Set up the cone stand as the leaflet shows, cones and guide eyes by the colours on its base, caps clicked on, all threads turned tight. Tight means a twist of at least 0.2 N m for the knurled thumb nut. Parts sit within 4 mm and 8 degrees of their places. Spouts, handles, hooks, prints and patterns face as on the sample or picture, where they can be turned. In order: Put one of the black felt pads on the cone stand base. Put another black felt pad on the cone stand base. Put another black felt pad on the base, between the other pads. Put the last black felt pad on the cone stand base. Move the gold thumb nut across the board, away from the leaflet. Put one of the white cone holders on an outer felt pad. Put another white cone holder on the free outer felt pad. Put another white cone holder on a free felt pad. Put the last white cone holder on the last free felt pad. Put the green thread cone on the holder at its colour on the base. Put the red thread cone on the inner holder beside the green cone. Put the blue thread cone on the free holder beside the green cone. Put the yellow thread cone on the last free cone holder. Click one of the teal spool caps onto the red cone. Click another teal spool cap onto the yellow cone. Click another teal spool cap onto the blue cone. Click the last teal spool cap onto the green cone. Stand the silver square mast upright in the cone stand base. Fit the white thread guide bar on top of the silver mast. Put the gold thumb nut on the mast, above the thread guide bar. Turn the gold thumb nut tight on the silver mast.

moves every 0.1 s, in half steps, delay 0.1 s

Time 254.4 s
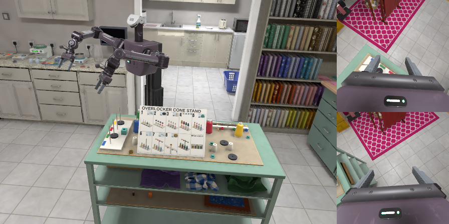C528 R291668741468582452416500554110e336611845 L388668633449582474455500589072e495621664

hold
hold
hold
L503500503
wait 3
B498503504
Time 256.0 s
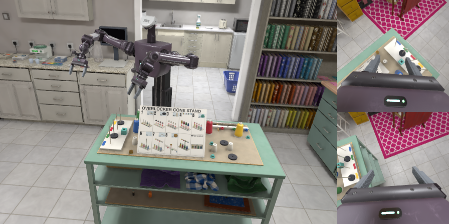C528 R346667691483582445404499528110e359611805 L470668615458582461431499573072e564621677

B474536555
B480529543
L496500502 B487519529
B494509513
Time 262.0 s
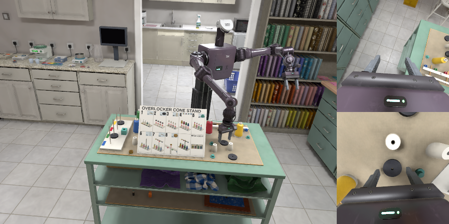C528 R610748616500600500410500456075e565640664 L737668675511582444402500480072e735621787

hold
hold
hold
R496498502
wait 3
R499504501
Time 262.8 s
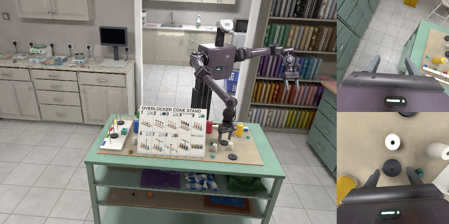C528 R610748616500600500410500456075e565640664 L737668675511582444402500480072e735621787

R500510503
R500516503
R499522501
R497520503
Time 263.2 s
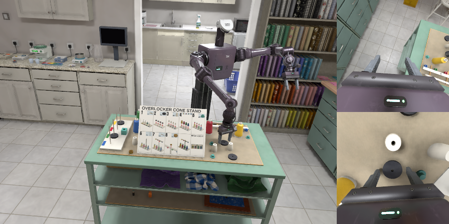C528 R611751616500600500410500456075e567642664 L737668675511582444402500480072e735621787

R497514503
hold
R497502503
R497502503500500500497
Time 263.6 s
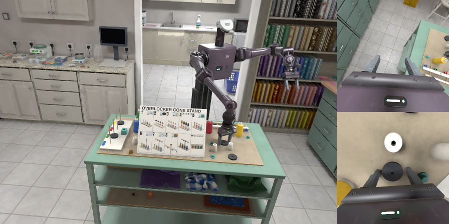C528 R611753616500600500410500456075e567644664 L737668675511582444402500480072e735621787

R497502503500500500496
hold
hold
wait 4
R497502503500500500497
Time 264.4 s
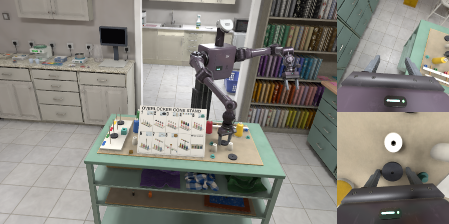C528 R611753616500600500410500456071e567644664 L737668675511582444402500480072e735621787

hold
R497502503500500500497
hold
R497502503500500500497
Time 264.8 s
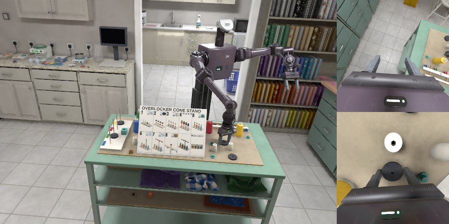C528 R611753616500600500410500456065e567644664 L737668675511582444402500480072e735621787

hold
R497502503500500500497
hold
R497502503500500500497
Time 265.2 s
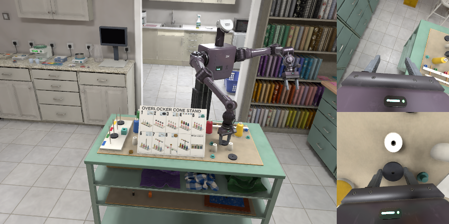C528 R611753616500600500410500456059e567644664 L737668675511582444402500480072e735621787

hold
hold
hold
R497486503
R497464503500498500500
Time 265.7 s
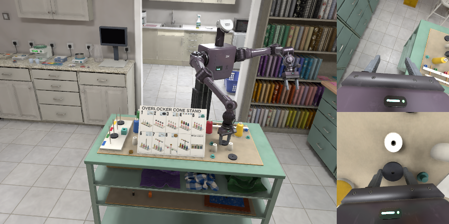C528 R610752617500600500410500456058e567643664 L737668675511582444402500480072e735621787

R492434503500492500500
R486414506500484500500
R479412510500474500500
R473420513500466500500e459456502
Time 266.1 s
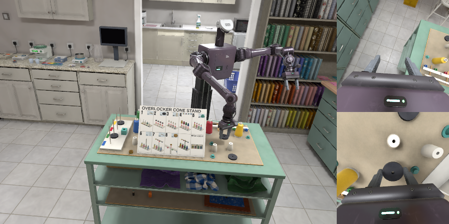C528 R608736617500600500416500445058e559632664 L737668675511582444402500480072e735621787

R471424513500464500500
R471424511501462501500
R472424512503462500500
R472422512500464500500
